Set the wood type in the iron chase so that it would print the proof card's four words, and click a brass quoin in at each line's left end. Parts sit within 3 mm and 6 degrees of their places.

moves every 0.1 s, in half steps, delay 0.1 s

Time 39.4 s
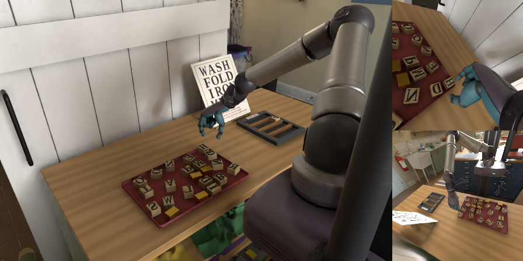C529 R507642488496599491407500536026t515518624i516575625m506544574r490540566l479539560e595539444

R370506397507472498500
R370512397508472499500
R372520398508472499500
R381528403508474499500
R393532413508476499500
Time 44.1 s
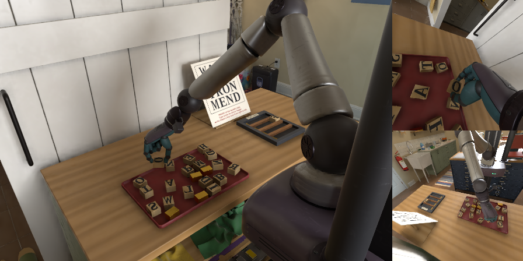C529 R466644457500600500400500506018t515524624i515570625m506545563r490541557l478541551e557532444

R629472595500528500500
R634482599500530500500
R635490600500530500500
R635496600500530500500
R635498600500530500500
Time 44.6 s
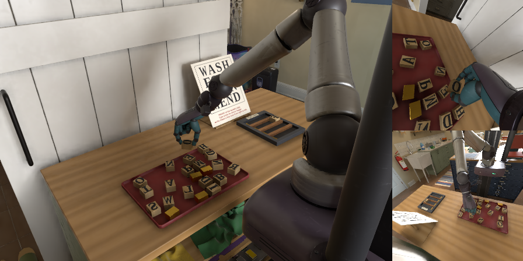C529 R491639476500600500403500525018t514524624i515570625m506545563r490542556l478542551e580530442

R635498600500530500500e587522485
R635498600500530500500e582526485
R635500600501530498500e574528485
R635500600501530498500
R635500600501532498500
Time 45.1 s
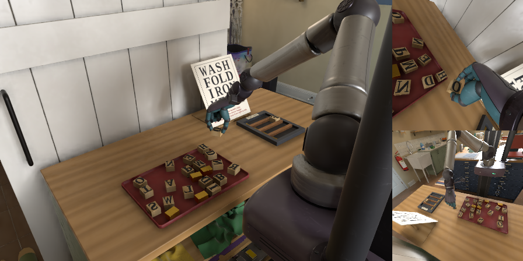C529 R519639497499600500411499545018t514524624i515570625m506545563r490542556l478542551e598535439

R635500600500532500500
R635500600500530500500
R635502600500530500500
R634506599501530498500
R632516597501530498500
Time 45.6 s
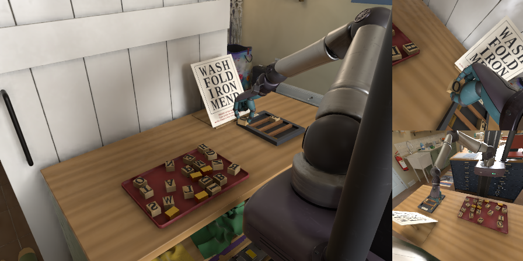C529 R544640516499600500421500562018t514524624i515570625m506545563r490542556l478542551e608542438

R624524591501528498500
R612528581503526500500
R591528566503522500500
R569522548503516500500
R544514531501510498500
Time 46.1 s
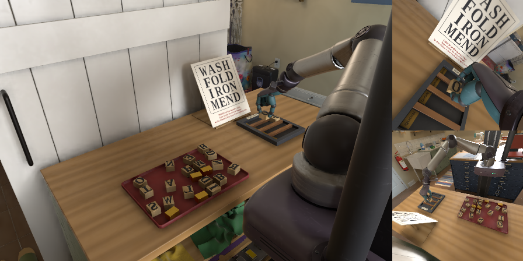C529 R571645536500600500436500577018t514524624i515570625m506545563r490542556l478542551e612553441

hold
hold
hold
hold
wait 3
R498498496
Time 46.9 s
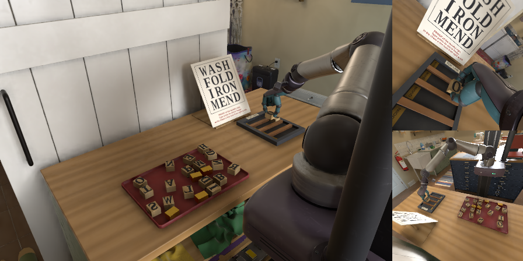C529 R577647541500600501440500580018t514524624i515570625m506545563r490542556l478542551e612556442

hold
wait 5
R500504497506502508500
R498512496511502514500
R502518494515502517500
R502520494513502513500
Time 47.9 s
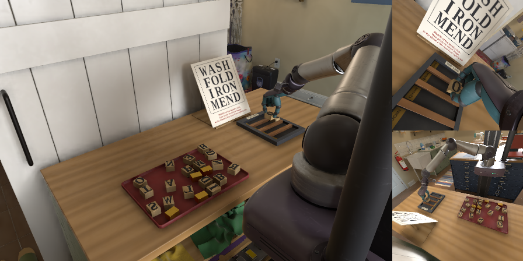C529 R576648540497600503440496580018t514524624i515570625m506545563r490542556l478542551e614558441

R501518496
R500514497
R501508496
R504502493
R502502494494500495500
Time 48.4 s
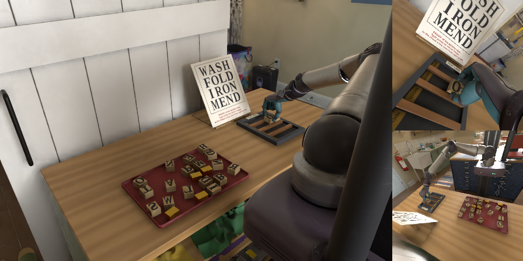C529 R576651540492599508441488580018t514524624i515570625m506545563r490542556l478542551e619563439

R498504499488500490500
R496506505486500489500
R498508506489500491500
R505506507494500495500
R508504506t501510498i502490498r500501500
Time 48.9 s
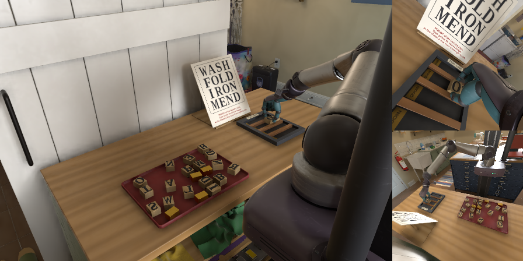C529 R577653540496600502441496581018t514524624i515570625m506545563r490542556l478542551e614561442

R509502505t500503499i501497499r500501500
Rt500499500i500501500r500499500
Rt499497500i499503500r500499500
Rt499496500i499503500
hold
